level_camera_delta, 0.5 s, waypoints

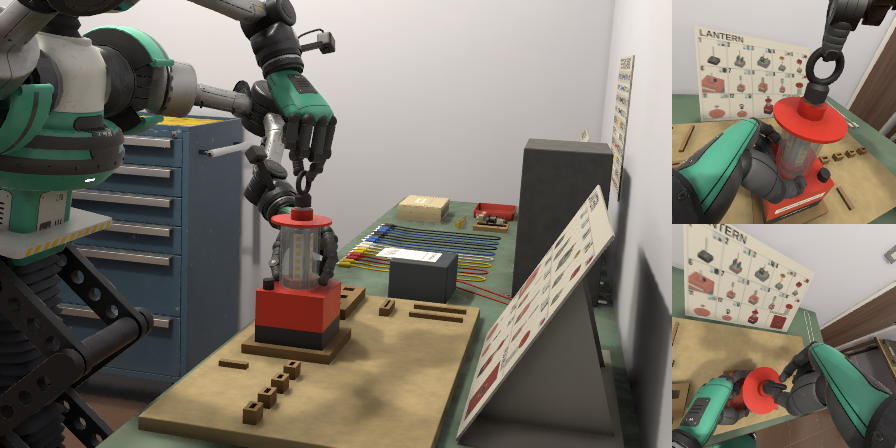R -38 157 1212, -10 99 11, 67 14 -73, 4, tips 16 34 124, 16 61 125, 6 44 75, -10 40 66, -21 39 60. L -37 320 1227, -14 67 -73, -96 9 26, 34, tips 24 -13 124, 16 -81 125, 6 -43 72, -10 -41 64, -21 -39 58. Base. Camera 438, 1 19 98, 100 -4 0

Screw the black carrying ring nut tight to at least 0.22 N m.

R501489501500360500501t499499500i500501501m500500500r500499499l500499499 L500507500501500500499t491500500i499501500m500500500r500500500l500500500 B500500500
